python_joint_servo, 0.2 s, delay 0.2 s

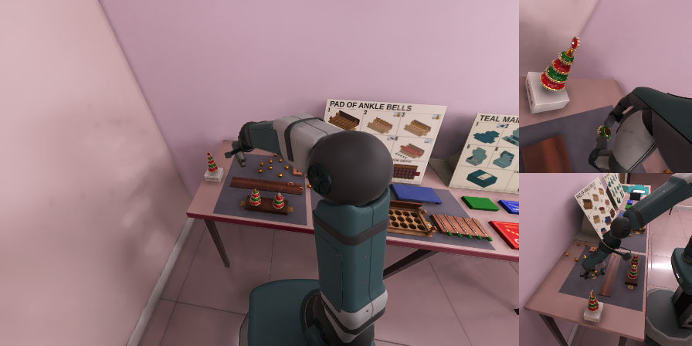R joints -25 18 102 23 0, 581 260 74, 1 0 -100, 91 42 1, 9, tips 18 30 106, 18 64 108, 6 45 63. Torso joints 476. Base. Camera 21 173 579, 70 0 -72, 0 -100 0
arm.servo_j([-0.436, 0.308, 1.772, 0.407, 0.002])
arm.gripper.move(0.009)
arm.move_thumb(0.018, 0.030, 0.106)
arm.move_index(0.018, 0.064, 0.108)
arm.move_middle(0.006, 0.045, 0.063)
torso.move(0.476)
base.move(0.000, 0.000, 0.000)

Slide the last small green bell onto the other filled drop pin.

arm.servo_j([-0.301, 0.076, 1.978, 0.440, -0.002])
arm.gripper.move(0.000)
arm.move_thumb(0.018, 0.032, 0.105)
arm.move_index(0.019, 0.060, 0.106)
arm.move_middle(0.006, 0.045, 0.064)
